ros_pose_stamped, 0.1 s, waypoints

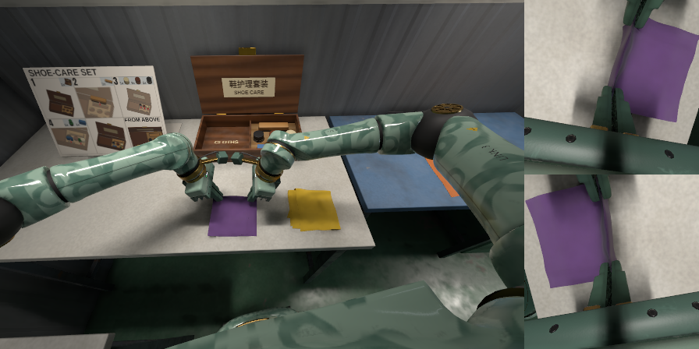R 457 -49 839, 5 36 -93, 99 -17 -1, 3. L 480 51 839, -6 -32 -95, -99 17 1, 3. Base. Head -12 52. Camera 147 -16 1348, 60 -13 -79, -21 -98 0
right_pose: {position: {x: 0.4565, y: -0.0487, z: 0.8389}, orientation: {x: -0.752, y: -0.633, z: -0.137, w: 0.121}}
right_gripper: {position: 0.0029}
left_pose: {position: {x: 0.4802, y: 0.0510, z: 0.8385}, orientation: {x: 0.636, y: -0.754, z: 0.102, w: 0.127}}
left_gripper: {position: 0.0033}
base: {forward: 0.0000, left: 0.0000, turn_left: 0.000}
head: {pan: -0.210, tilt: 0.909}

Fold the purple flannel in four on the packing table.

right_pose: {position: {x: 0.4709, y: -0.0518, z: 0.8281}, orientation: {x: -0.753, y: -0.632, z: -0.135, w: 0.120}}
right_gripper: {position: 0.0000}
left_pose: {position: {x: 0.4949, y: 0.0476, z: 0.8279}, orientation: {x: 0.635, y: -0.755, z: 0.109, w: 0.121}}
left_gripper: {position: 0.0000}
head: {pan: -0.194, tilt: 0.906}
